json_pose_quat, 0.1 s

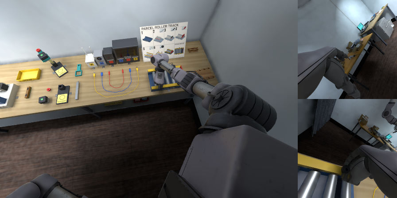R 337 -503 80, 0 0 -100, -38 93 0, 22, tips 16 28 124, 22 65 125, 5 64 125, -12 43 56, -28 40 51. L 436 495 297, -26 37 -89, 11 -91 -41, 96, tips 15 12 123, 26 -105 124, 5 -106 125, -16 -106 122, -40 -102 103. Base. Head -60 68. Camera 189 -49 924, 19 -32 -93, -87 -50 0
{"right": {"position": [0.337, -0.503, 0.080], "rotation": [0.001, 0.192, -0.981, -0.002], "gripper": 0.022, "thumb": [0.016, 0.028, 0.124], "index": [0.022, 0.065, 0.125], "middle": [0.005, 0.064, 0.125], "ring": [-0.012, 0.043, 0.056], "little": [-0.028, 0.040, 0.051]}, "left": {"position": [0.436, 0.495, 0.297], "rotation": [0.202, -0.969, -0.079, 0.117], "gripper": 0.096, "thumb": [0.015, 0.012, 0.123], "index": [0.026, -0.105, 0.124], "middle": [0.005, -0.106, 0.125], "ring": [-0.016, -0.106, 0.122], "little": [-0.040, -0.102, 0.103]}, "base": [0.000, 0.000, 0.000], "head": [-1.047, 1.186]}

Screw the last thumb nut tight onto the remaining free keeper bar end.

{"right": {"position": [0.336, -0.503, 0.079], "rotation": [0.000, 0.026, -1.000, 0.000], "gripper": 0.007, "thumb": [0.017, 0.039, 0.121], "index": [0.022, 0.060, 0.124], "middle": [0.005, 0.058, 0.123], "little": [-0.027, 0.040, 0.051]}}
